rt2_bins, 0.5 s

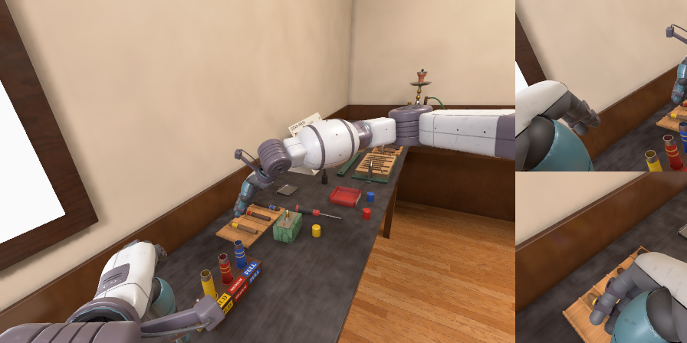R 851 -159 140, 27 51 -82, 56 -77 -30, 24, tips 21 36 153, 34 81 155, 9 81 154. L 647 228 265, 27 -37 -89, -86 32 -40, 119, tips 22 14 152, 30 -130 154, 6 -130 154. Base. Camera 327 346 592, 59 -70 -40, -79 -61 -10

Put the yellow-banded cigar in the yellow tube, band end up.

0 154 110 120 80 166 82 202 128 128 128 128 128 128 128 128 128 128 128 128 128 128 128 0 128 128 128 128 128 128 128 128 128 128 128 128
